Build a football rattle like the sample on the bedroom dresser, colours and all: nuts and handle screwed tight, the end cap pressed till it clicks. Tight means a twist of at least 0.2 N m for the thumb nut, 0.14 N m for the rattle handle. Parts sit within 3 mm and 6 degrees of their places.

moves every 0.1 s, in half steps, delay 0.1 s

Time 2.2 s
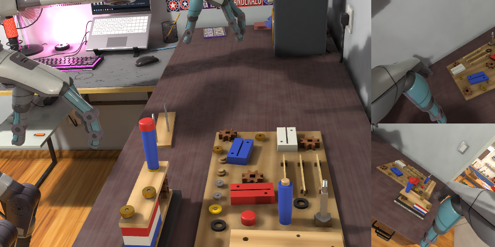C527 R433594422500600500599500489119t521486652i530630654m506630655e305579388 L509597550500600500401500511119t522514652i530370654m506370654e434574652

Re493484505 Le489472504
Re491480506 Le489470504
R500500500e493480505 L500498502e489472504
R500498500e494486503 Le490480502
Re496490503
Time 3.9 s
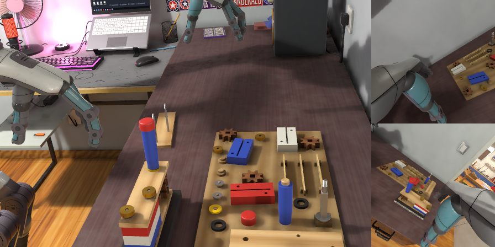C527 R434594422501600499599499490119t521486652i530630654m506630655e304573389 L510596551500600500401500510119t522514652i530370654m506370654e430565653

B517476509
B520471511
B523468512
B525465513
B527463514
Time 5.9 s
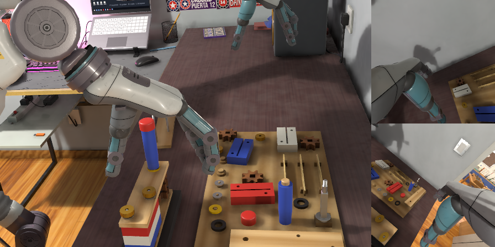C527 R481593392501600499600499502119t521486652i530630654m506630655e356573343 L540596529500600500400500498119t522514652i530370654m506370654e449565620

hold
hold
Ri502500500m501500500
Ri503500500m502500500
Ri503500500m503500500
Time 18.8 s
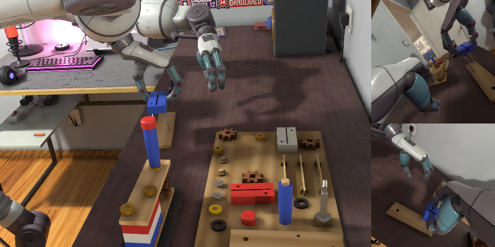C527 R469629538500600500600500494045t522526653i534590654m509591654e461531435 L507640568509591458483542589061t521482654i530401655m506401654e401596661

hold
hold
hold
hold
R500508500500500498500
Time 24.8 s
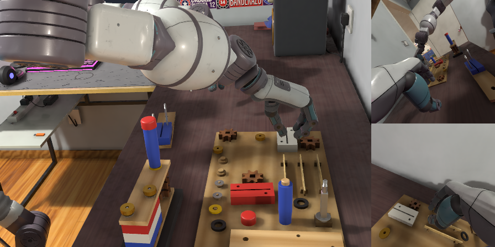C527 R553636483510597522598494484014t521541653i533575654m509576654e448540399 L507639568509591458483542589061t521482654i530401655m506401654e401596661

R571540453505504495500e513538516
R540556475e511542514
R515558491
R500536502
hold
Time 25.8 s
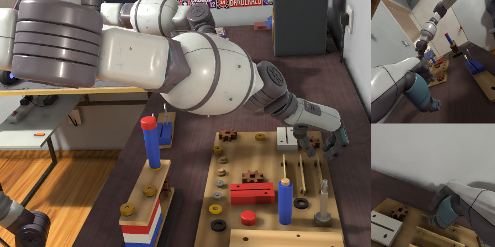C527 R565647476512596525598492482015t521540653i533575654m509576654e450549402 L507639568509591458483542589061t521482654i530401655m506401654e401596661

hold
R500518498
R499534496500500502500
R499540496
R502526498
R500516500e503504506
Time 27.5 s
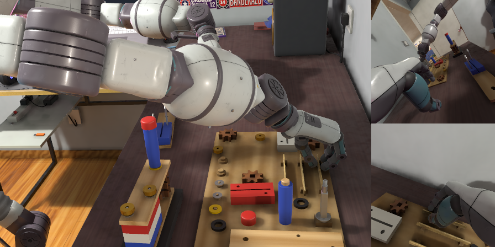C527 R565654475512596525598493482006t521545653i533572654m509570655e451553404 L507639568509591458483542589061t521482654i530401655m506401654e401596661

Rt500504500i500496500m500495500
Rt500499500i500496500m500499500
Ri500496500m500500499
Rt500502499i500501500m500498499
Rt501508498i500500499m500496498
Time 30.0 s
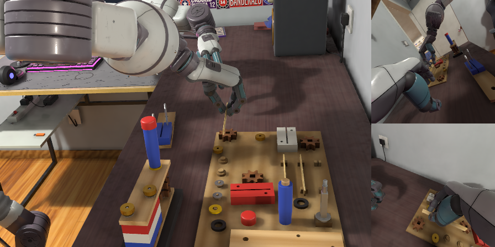C527 R512632516510596526599493488000t521548653i533568654m509566655e449540401 L507640568509591458483542589061t521482654i530401655m506401654e401596661

R395478587500494500500e526490554
R395482585e529494564
R397476585498496502500e531490572
R396482583498496502500e532496578
R400490582500496502500e531502584
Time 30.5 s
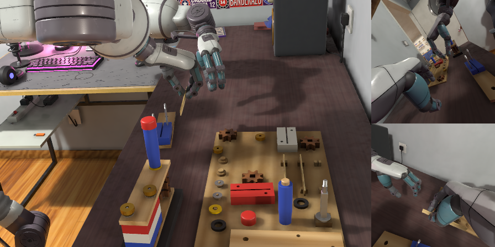C527 R486626537510596526599492491000t521548653i533568654m509566655e456539415 L507640568509591458483542589061t521482654i530402655m506401654e401595660

R409502574500496502500e528510582
R435534550e522530567
R468562526t500508498e515546540
R493578507e508554523
R498578500e504554511
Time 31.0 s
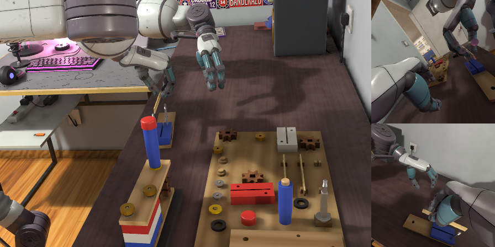C527 R469633550508596526600493493000t521548653i533568654m509566655e462543432 L507639569509591458483543589061t521482654i530401655m506401654e401596661

R500568498e501546508
R500558500e501540506
R498536500e501526504
R500514500e500510500
hold
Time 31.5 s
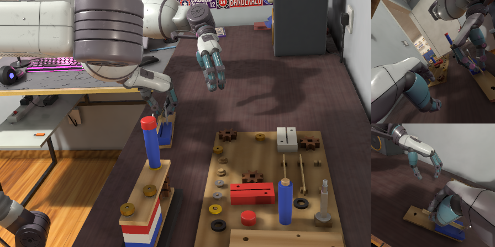C527 R469647550508596526600493493000t521548653i533568654m509566655e462554434 L507640568509591458483542589061t521482654i530401655m506401654e401596661

hold
hold
hold
R499506504501494492500
R499512508500488488500
R497514507500490490500
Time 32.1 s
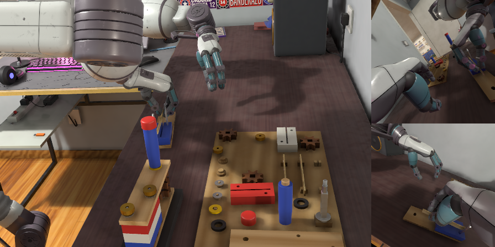C527 R470647550509596526599492494000t521548653i533568654m509566655e462554434 L507639568509591458483542589061t521482654i530401655m506401654e401595661

R500512502
R500514500
R502514500e501506506
R500516500
R500518500
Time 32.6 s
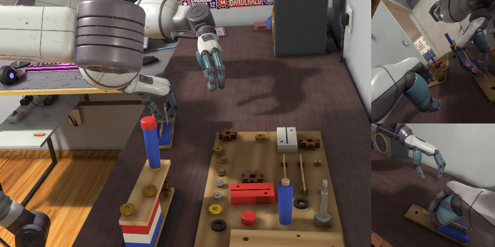C527 R469651551513596527599487499000t521548653i533568654m509566655e462557435 L507639568509591458483542589061t521482654i530402655m506401654e401596661

R499516496
R499510494
hold
R500502498
hold
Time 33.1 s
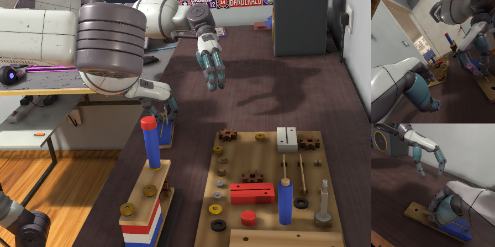C527 R469654550513596527599487499000t521548653i533568654m509566655e462559435 L507639568509591458483542589061t521482654i530401655m506401654e401596661

hold
hold
Rt500504499i500498499m500497499
Rt499500500i500499500m500499500
Rt500499500i500501500m500501500
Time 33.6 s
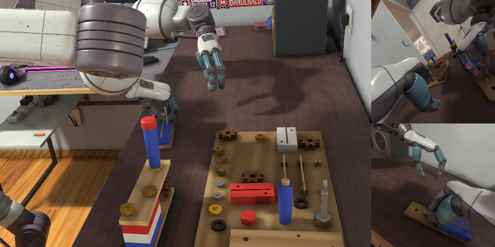C527 R469654550513596527599487499000t521548653i533568654m509566655e462559435 L507639568509591458483542589061t521482654i530401655m506401654e401596661

hold
Rt500499500i500502500m500502500
Ri500502500
Rt500495500i500505500m500505500
R500496500t500492500i500508500m500509500
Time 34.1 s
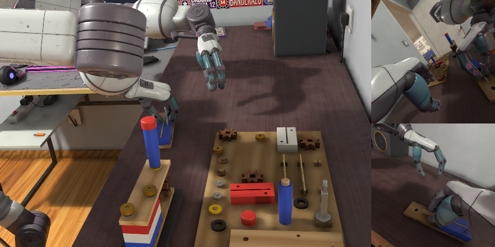C527 R469654550513596527599487499004t521546654i533570655m509569655e462559435 L507639568509591458483542589061t521482654i530401655m506401654e401596661

R500480500t500490499i500511500m500512499e500482500
R500460500t500489499i500512500m500512499e501466496
R502436500t501488500i500512500m500512500e501450492
R504420497498498500500t501488500i500511500m500511500e498444486
R511406496498494500500t500488500i500511500m500511500e494426475
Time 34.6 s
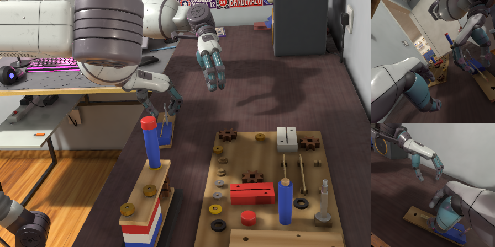C527 R470645550513595527599487499035t521531653i533586654m509585654e462554434 L507640568509591458483542589061t521482654i530401655m506401654e401596661

R517402491498492500500t500488500i500511500m500511500e488420467
R528404485496488503500t500488500i500512500m500512500e482420452
R539410481496482503500t500488500i500512500m500512500e474416446
R558424474494474503500t500488500i500512500m500512500
R571438466494466503500t500488500i500511500m500511500
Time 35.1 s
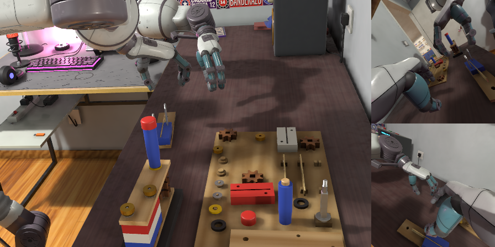C527 R476622547509596525599488510070t521513653i533604655m509603654e459535425 L507640568509590458483543589061t521482654i530401655m506401654e401596661

R582458460492462503500t500489500i500511500m500511500e461448427
R590476456492458501500t500489500i500511500m500511500e466456443
R594496456492456501500t500490500i500510500m500511500e473460462 Le500496500
R594510456492456501500t500493500i500506500m500507500e480464479
R592524454492458501500i500502500e490464504
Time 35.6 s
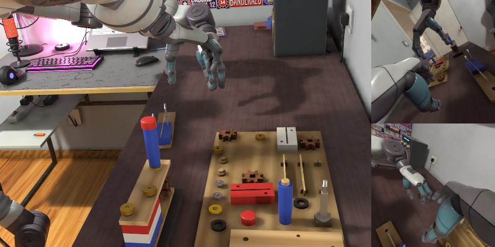C527 R496614537500598519590492544105t521496653i534622655m509620654e451521411 L507639568509591458483543589061t521482654i530401655m506401654e401595660

R590528456494460499500e498460523
R579526462495466497500
R564526469495472497500e508492523
R556520474495474497500e511542494
R558522474495472497500e515596467
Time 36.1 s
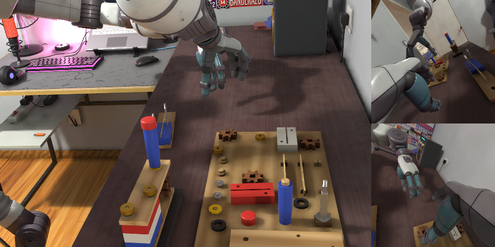C527 R514620529496599513573494568108t521494653i534622655m509622654e450513415 L507640568509591458483542589061t521482654i530402655m506401654e401595661

R562528469496470499500e511624460
R565532465493470497500e512620476
R575526465495466495500e511606494
R577536463493460495500e517606515
R583538462493458495500e520598533
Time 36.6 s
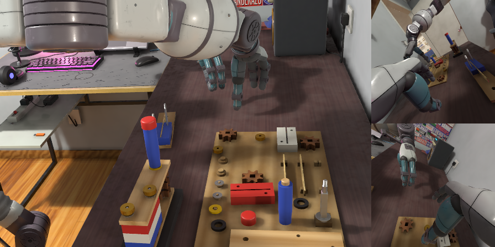C527 R532627520496600507551497586108t521494653i534622655m509622654e453539409 L507640568509591459483542589061t521482654i530402655m506401654e401595661

R585536461493458493500e523582551
R580544460495462493500e523570561
R569546466495466493500
R547554478497478494500
R525560490497488496500
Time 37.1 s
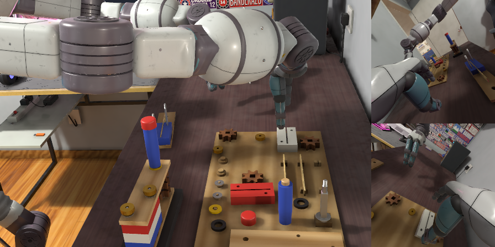C527 R550636511499600502522499598108t521494653i534622655m509622654e458560422 L507639568509591459483542589061t521482654i530401655m506401654e401595661

R510554496
R504540497498498498500
R500522500
hold
hold
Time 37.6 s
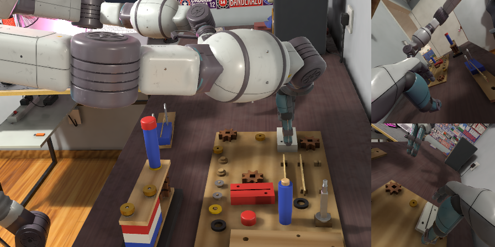C527 R553648509500600500516500599108t521494653i534622655m509622654e459569428 L507639568509591458483542589061t521482654i530401655m506401654e401595661

hold
hold
R500516500
R500532500498500498500e501510508
R500538500e501512508
R502526500e501510506
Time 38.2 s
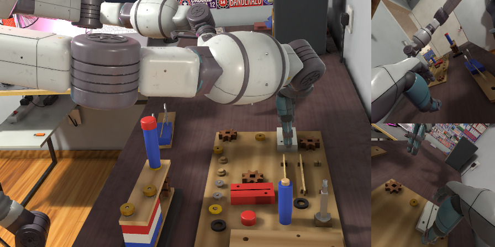C527 R553651509500600500516500599108t521494653i534622655m509622654e459570429 L507639568509591458483542589061t521482654i530402655m506401654e401595661

R500516500e498508502
hold
hold
hold
hold
Rt500504500i500497500m500496500
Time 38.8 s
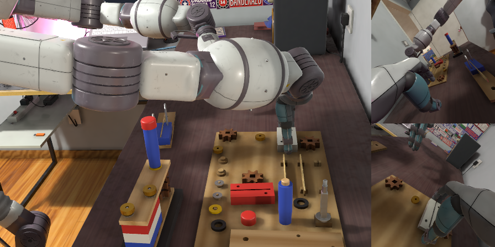C527 R553654509501600499516501599108t521494653i534622655m509622654e459571430 L507639568509591458483542589061t521482654i530401655m506401654e401595661

Rt500505500i500495500m500495500
Rt500505500m500495500
Rt500505500i500496500m500495500
Rt500505500i500496500m500495500
Rt500505500i500495500m500495500
R500498500t500499500i500495500m501500500
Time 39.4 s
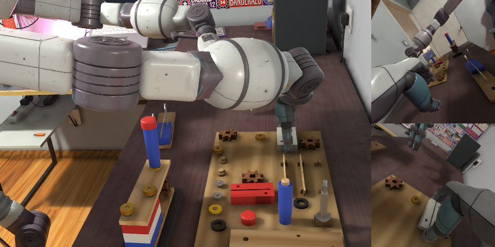C527 R553654509501600499516501599094t521501653i533616655m509615654e459571430 L507639568509591458483542589061t521482654i530401655m506401654e401595661

Rt500505500i500499500m500498500
Rt500514501i500496501m500495500
R500498500t501523501i500493501m500490500
R500484500t501523500i499490501m500489499
R496466501t501522500i499488500m500488499
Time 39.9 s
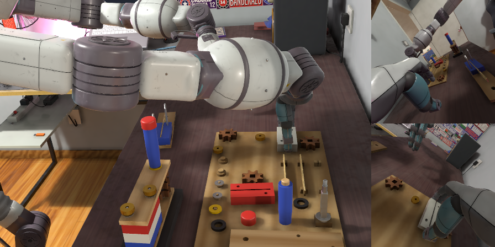C527 R553654509501600499516501599091t521503653i534614655m509615654e459571430 L507639568509591458483542589061t521482654i530401655m506401654e401595661

R473446507
R442436516500498500500e488450441
R409440526502496500500e479442424
R384452532502496502500e475446423
R370464534502494502500e474452429
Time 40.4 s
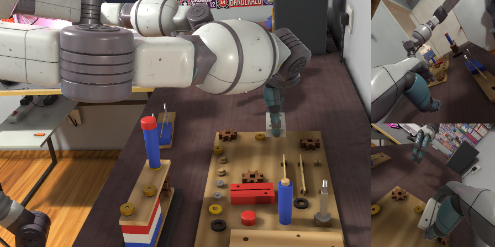C527 R544642512502600499515501599090t522504653i534614654m509614654e457561419 L507639568509590458483543589061t521482654i530401655m506401654e401595661

R368464537500494502500e476452441
R370464536500494502500e477452451
R368464537501494504500e479454459
R370462536503494504500e480454465
R370462536e484450476
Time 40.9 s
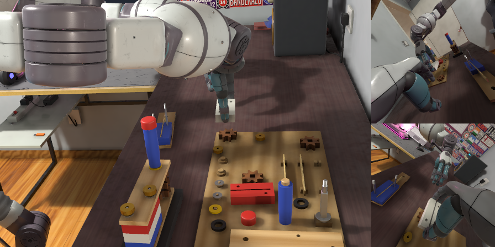C527 R511633521502600499511500599090t522504653i534614654m509614654e451549404 L507640568509590458483543589061t521482654i530402655m506401654e401596661

R370464536500494502500e487450484
R370466536500494502500e491448493
R374476536500494502500e493458495
R386488532e496468501
R421518522501496504500e503490506
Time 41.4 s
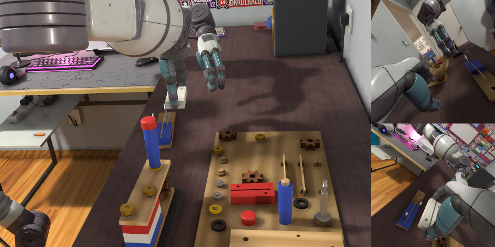C527 R479625529502600500507500600090t522504653i534614654m509614654e448535401 L507640568509590458483543589061t521482654i530401655m506401654e401595661

R461538511
R490542502
hold
hold
hold
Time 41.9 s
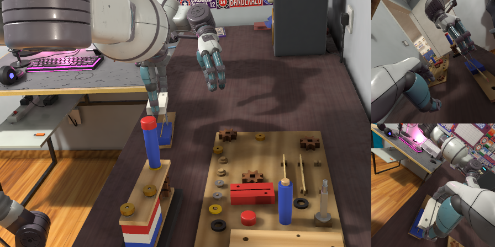C527 R469630532500600500505500600090t522504653i534614654m509614654e449536402 L507640568509591458483542589061t521482654i530401655m506401654e401595661

hold
R500500500
hold
hold
hold
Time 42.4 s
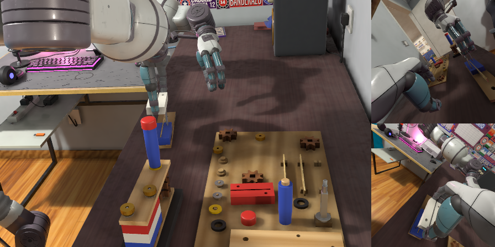C527 R468630532500600500505500600090t522504653i534614654m509614654e449536402 L507640568509591458483542589061t521482654i530401655m506401654e401595661

R500504500499500496500
R502510500499500492500
R502514500
R502514498
hold
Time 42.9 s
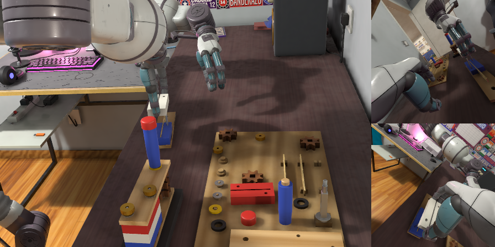C527 R469632532503600500505500600090t522504653i534614654m509614654e450536403 L507639568509591458483542589061t521482654i530401655m506401654e401595661

R500502500
hold
hold
R500500500
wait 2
R500518500
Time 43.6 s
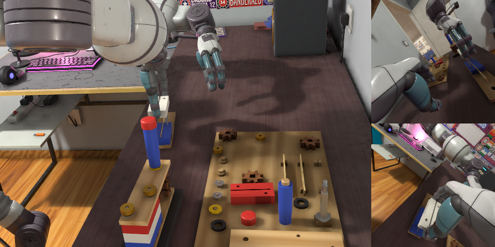C527 R469633532503600500505500600090t522504653i534614654m509614654e450536403 L507639568509591458483542589061t521482654i530401655m506401654e401595661

R500536500
R500548500e508522509
R502548500e508520511
R500546500t499522500
R498546500
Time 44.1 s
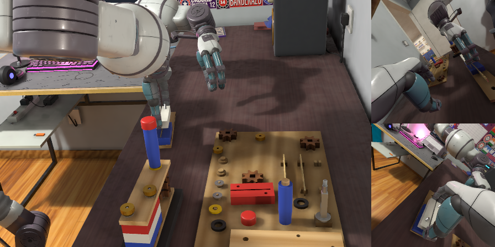C527 R469642532503600500505500600090t522504653i534614654m509614654e451540404 L507640568509591458483542589061t521482654i530401655m506401654e401595661

R500534500
R500524500
R500510500
R500504500
hold
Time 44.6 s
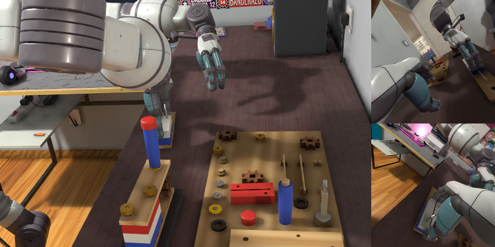C527 R469649532503600500505500600090t520504653i534614654m509614654e452545406 L507639568509591458483542589061t521482654i530401655m506401654e401595661

Rt502522500
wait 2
R500502500500498500500t501511501i500495501m500494500
Rt499500500i500499500m500500501
Rt499500500i500501500m500501500
R500498500t499500500
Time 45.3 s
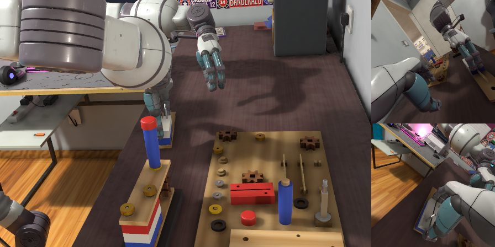C527 R469649532503600500504500600092t521502653i534614655m509615655e452545406 L507639568509591458483542589061t521482654i530401655m506401654e401595661

R500488500500502500500t499500500i500501500m500501499
R500474500t500499500i500501500m500501500e497480496
R500468500t500495500i500505500m500505500e498474498
R500470500t501493500i500507500m500506500
Ri500505500
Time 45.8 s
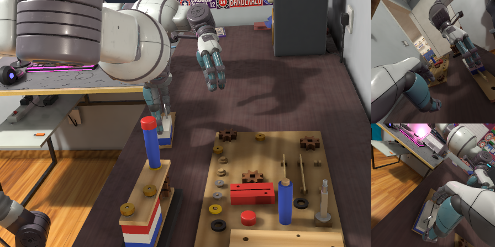C527 R469644532503600500505500600100t520498653i534618654m509618654e452542405 L507640568509591458483542589061t521482654i530401655m506401654e401595661

R500494500
hold
hold
hold
R500484500t500503500i500496500m500496500
R502468498t500507500i500492500m500492500
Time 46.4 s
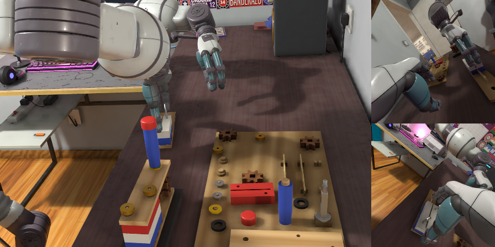C527 R469643532503600500505500600108t521494653i534622654m509622654e451541405 L507639568509591458483542589061t521482654i530401655m506401654e401596661

R511450492500506500500t500510500i500490500m500489500
R522444486500512502500t500511500i500489500m500489500e484468478
R540448475501522504500t500511500i500489500m500489500e481470475
R555460464503530506500t500511500i500489500m500489500e479476471
R566482456503536506500t500510500i500489500m500489500e478488465
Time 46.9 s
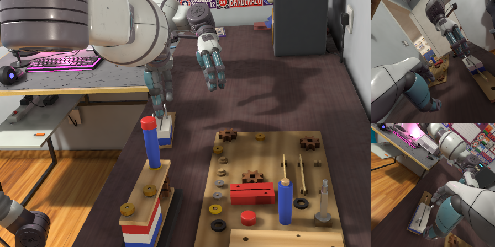C527 R472633530503600500510500599084t521505653i534610654m509610654e448535401 L507639568509590458483543589061t521482654i530402655m506401654e401595661

R573492453505540505500t500510500i500489500m500489500e478492467
R573504453505540505500t500509500i500489500m500489500
R571510451505542505500t500509500i500489500m500488500
R571508453505540505500t500509500i500489500m500488500
R573506451505540503500t500510500i500488500m500489500e486508480
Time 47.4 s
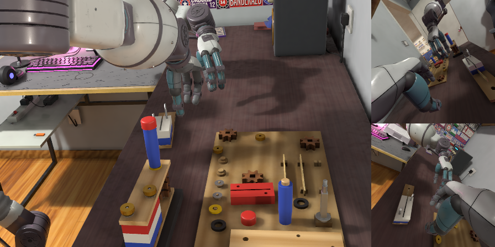C527 R490630518497600504545498589049t521521653i534591655m509591654e444535394 L507640568509591458483542589061t521482654i530401655m506401654e401595661

R571506451505540503500t500510500i500488500m500489500e489508484
R571506451505542503500t500511500i500495500m500495500e492510487
R571510451505542503500t500510500i500496500m500495500e491518485
R573506453506540501500t501507498i499496499m499496499e491520485
R571506453506540501500t500500499i500498500m500499500e494524489
